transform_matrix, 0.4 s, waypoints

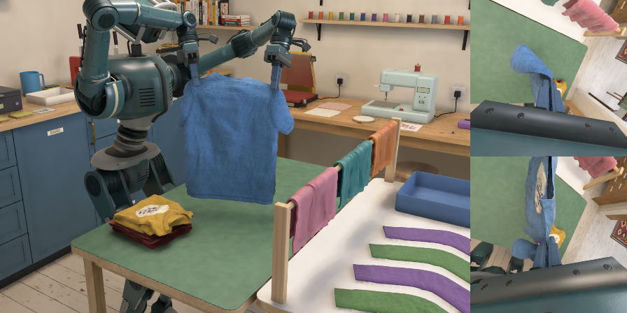R 345 -58 1234, 36 -22 -91, 59 -70 40, 3. L 584 43 1235, 7 -35 -93, 7 -93 36, 2. Base. Camera 1316 -1307 1534, -52 79 -33, 84 55 0
right matrix: 0.723 0.591 0.358 0.345 0.680 -0.699 -0.222 -0.058 0.119 0.404 -0.907 1.234; gripper: 0.003
left matrix: 0.995 0.075 0.070 0.584 0.095 -0.931 -0.354 0.043 0.039 0.358 -0.933 1.235; gripper: 0.002
base: 0.000 0.000 0.000

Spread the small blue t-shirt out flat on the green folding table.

right matrix: 0.812 0.494 0.309 0.323 0.574 -0.772 -0.274 -0.045 0.103 0.400 -0.911 1.220; gripper: 0.000
left matrix: 0.988 -0.146 0.043 0.576 -0.122 -0.929 -0.349 0.014 0.091 0.339 -0.936 1.221; gripper: 0.000
